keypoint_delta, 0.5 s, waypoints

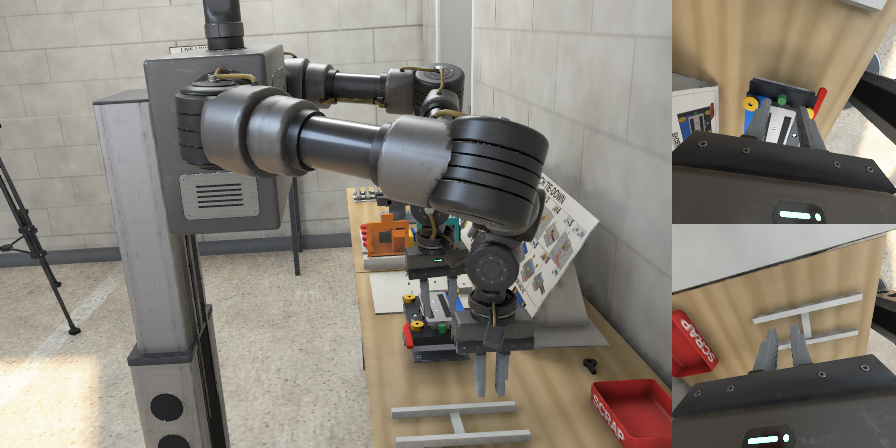R 203 541 793, 0 100 0, -100 0 -1, 18. L 164 523 1026, 5 100 0, -100 5 -1, 36. Base. Camera 637, -2 32 95, 100 6 0

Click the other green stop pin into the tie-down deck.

R500500500 L477425501488497500488503500 B500500500
